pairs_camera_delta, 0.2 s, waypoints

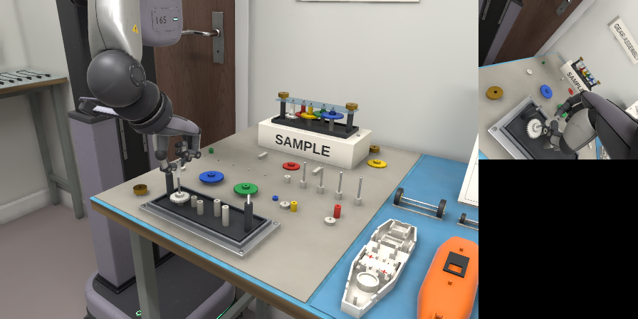R -98 16 624, 4 89 45, 59 -38 71, 2, tips 15 28 90, 16 47 92, 5 38 54, -8 36 48. Base. Camera 342, 0 -92 -40

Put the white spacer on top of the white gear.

position x=+0 y=+2 z=+1 grip=-2 thumb thumb_x=+0 thumb_y=+4 thumb_z=-2 index index_x=+1 index_y=-4 index_z=-2 middle middle_x=+0 middle_y=+0 middle_z=+1 ring ring_x=+0 ring_y=+0 ring_z=+0 | base forward=+0 left=+0 turn_left=+0.0
